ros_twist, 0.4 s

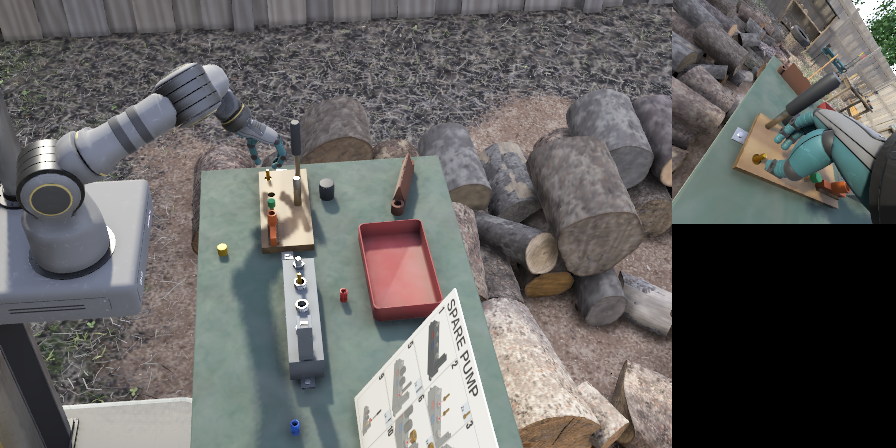R 400 332 69, -1 2 -100, 97 -25 -1, 24, tips 13 21 105, 21 57 105, 6 58 105. Base. Camera 453 -1074 1194, 5 73 -68, 100 -8 -1

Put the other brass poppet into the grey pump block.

twist: {linear: {x: -0.002, y: 0.002, z: -0.006}, angular: {x: -0.01, y: -0.02, z: 0.00}}
gripper: {position: 0.024}
thumb: {thumb_x: 0.000, thumb_y: 0.000, thumb_z: 0.000}
index: {index_x: 0.000, index_y: 0.000, index_z: 0.000}
middle: {middle_x: 0.000, middle_y: 0.000, middle_z: 0.000}
cmd_vel: {linear: {x: 0.000, y: 0.000}, angular: {z: 0.000}}
